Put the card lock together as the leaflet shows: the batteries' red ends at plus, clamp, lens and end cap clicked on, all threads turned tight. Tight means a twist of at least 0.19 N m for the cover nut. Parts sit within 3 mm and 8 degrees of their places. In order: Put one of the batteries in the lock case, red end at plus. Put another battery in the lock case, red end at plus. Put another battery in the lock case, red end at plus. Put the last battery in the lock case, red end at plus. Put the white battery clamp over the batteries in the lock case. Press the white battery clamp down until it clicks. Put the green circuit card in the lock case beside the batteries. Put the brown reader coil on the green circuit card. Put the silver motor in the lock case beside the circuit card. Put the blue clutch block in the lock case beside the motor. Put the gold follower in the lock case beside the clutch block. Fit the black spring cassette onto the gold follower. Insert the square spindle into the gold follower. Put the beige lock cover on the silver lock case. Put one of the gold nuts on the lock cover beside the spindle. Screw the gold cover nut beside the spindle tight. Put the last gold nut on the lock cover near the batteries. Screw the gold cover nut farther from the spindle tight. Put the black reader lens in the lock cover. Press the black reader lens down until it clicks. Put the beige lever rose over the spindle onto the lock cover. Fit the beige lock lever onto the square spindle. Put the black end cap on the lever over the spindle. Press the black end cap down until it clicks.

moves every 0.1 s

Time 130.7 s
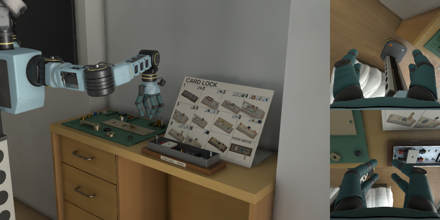C516 R480617644500600500575500434030t519477631i519522631m481522631r481477631e441571578 L310591746500600500598500482112t519566631i519434631m481434631r481566631e241566734

hold
B503500500
B512502499
B523503499
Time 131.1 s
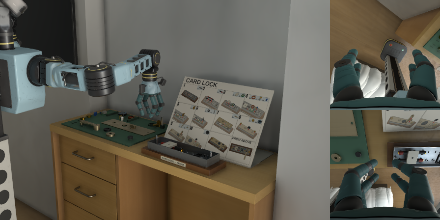C516 R481617645500600501575500434030t519477631i519522631m481522631r481477631e442571580 L311591748500600501598500482112t519566631i519434631m481434631r481566631e242566736

R501501503499500500500 B526504498
B518503499
hold
R496497494
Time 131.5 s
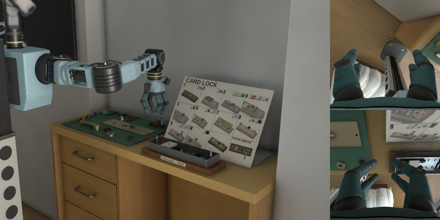C516 R485618653500600499575500434030t519477631i519522631m481522631r481477631e445571586 L315592756500600500598500482112t519566631i519434631m481434631r481566631e245567743

hold
hold
hold
hold
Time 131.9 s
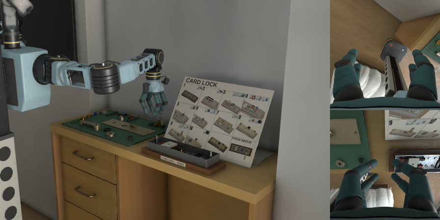C516 R484618652500600500575500434030t519477631i519522631m481522631r481477631e445571586 L314591755500600500598500482112t519566631i519434631m481434631r481566631e245566743

hold
hold
hold
hold
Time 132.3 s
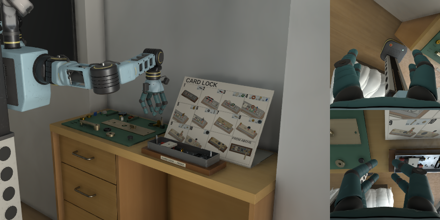C516 R484617651500600500575500434030t519477631i519522631m481522631r481477631e445571586 L314591754500600500598500482112t519566631i519434631m481434631r481566631e245566743

hold
R492501513501496499500t500501500i500498500m500498500r500501500
R482502526503491498500t500505498i500493498m500493498r500507498
R471503544505484496500t500501500i500499500m500499500r500501500
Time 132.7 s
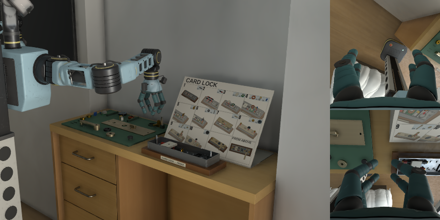C516 R481618657501600501578500438024t519479630i519519630m481519631r481480630e446571587 L314591755500600500598500482112t519566631i519434631m481434631r481566631e245566743

R464505556506480496500t500501500
R460506564508478496500r500498501
R459506567508477496500
R458506567509477497500
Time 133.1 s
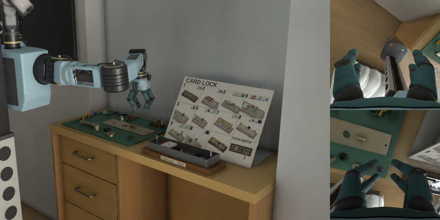C516 R469620677505599509591499459026t519479631i519521631m481521631r481479631e452571595 L314591755500600500598500482112t519566631i519434631m481434631r481566631e245566743

R458506567509476497500
R458507567510476498500
R458507567510476498500
R458508567510476499500e518506552
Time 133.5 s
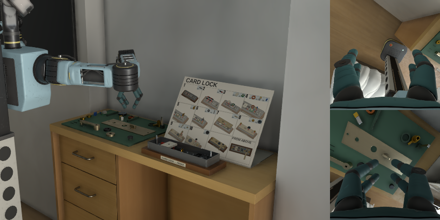C516 R455623699504598520599499484026t519479631i519521631m481521631r481479631e460574610 L314591755500600500598500482112t519566631i519434631m481434631r481566631e245566743

R458507567510476499500
R458507568511476500500
R459508567510477501500
R459509567510477501500
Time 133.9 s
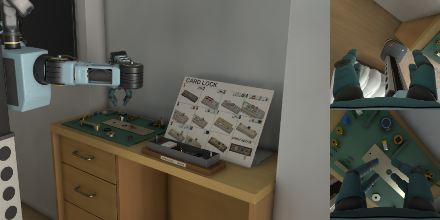C516 R442625722497595530599500511026t519479631i519521631m481521631r481479631e464576629 L314591755500600500598500482112t519566631i519434631m481434631r481566631e245567743

R460509567510477502500
R460510568511476502500
R460510568511477503500
R460512567510477503500
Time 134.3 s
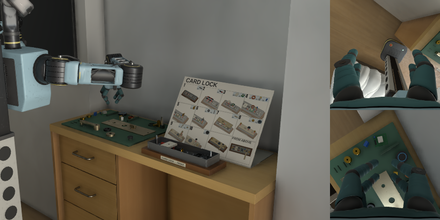C516 R428629744485592537593501537026t519479631i519521631m481521631r481479631e462581649 L314591755500600500598500482112t519566631i519434631m481434631r481566631e245567743

R461513566509477504500
R465513559509479504500
R470513550508483503500
R479512535506488502500
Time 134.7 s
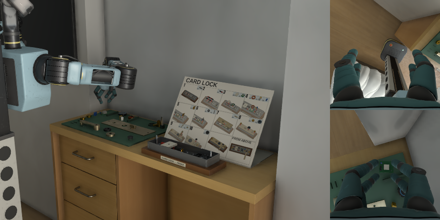C516 R417633763472588539582501557026t519479631i519521631m481521631r481479631e454585666 L314591755500600500598500482112t519566631i519434631m481434631r481566631e245567743

R487511522504493501500
R494509510
R498506504
R500504500
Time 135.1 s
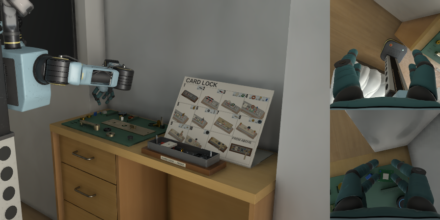C516 R414636767470587539580500561026t519479631i519521631m481521631r481479631e451588671 L314591755500600500598500482112t519566631i519434631m481434631r481566631e245567743

R501503499
hold
hold
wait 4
R501499498
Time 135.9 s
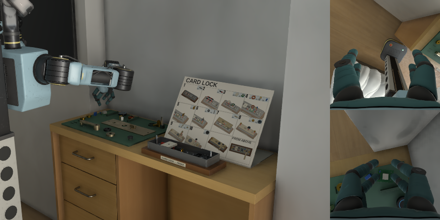C516 R414637767470587540580500560026t519479631i519521631m481521631r481479631e451588671 L314591755500600500598500482112t519566631i519434631m481434631r481566631e245567743

hold
hold
hold
R502508497500502501500
R503516496501505501500
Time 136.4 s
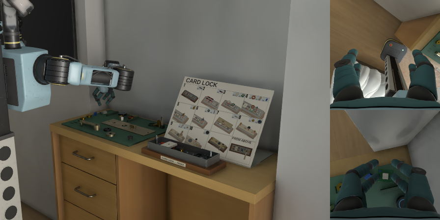C516 R415637767470587540580500560026t519479631i519521631m481521631r481479631e451588671 L314591755500600500598500482112t519566631i519434631m481434631r481566631e245567743

R504522495501507501500
R504521495501507500500
R502517496
R501513498
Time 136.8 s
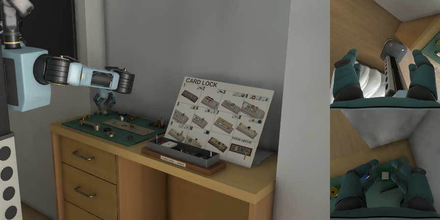C516 R416644766473586542584500554026t519479631i519521631m481521631r481479631e451591669 L314591755500600500598500482112t519566631i519434631m481434631r481566631e245567743

R500509499
R500506499
hold
hold
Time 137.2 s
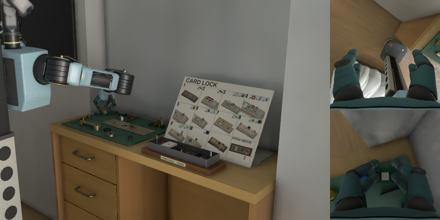C516 R416646766473586543584500554026t519479631i519521631m481521631r481479631e451592669 L314591755500600500598500482112t519566631i519434631m481434631r481566631e245567743

Rt500505500i500495500m500495500r500505500
hold
R501501499500500500500t500505500i500495500m500495500
R501501499t500505500i500495500m500495500r500505500
